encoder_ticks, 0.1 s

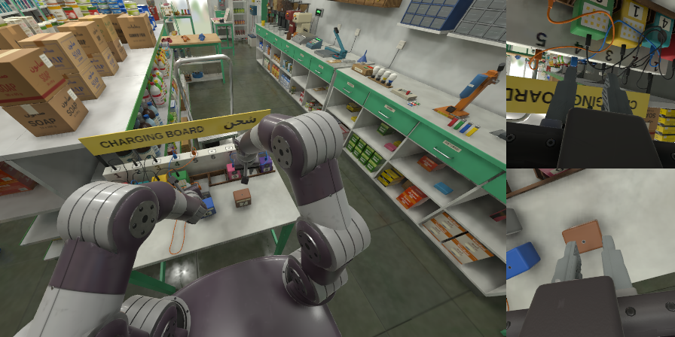R joints -11 10 21 103 -13 29 30, 484 -131 234, 32 -4 -95, -14 -99 0, 26. L joints -24 -6 59 105 -124 44 -21, 486 137 207, 82 26 -51, -31 95 0, 31. Torso joints 709. Base. Camera 17 -23 784, 64 -19 -74, -29 -96 0
1922,2160,2283,3222,1903,2376,2385,26,1770,1982,2715,3241,632,2554,1804,31,709,0,0,2048

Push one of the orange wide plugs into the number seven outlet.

1922,2159,2284,3223,1903,2375,2384,26,1770,1982,2714,3242,633,2554,1804,31,709,-6,60,2048
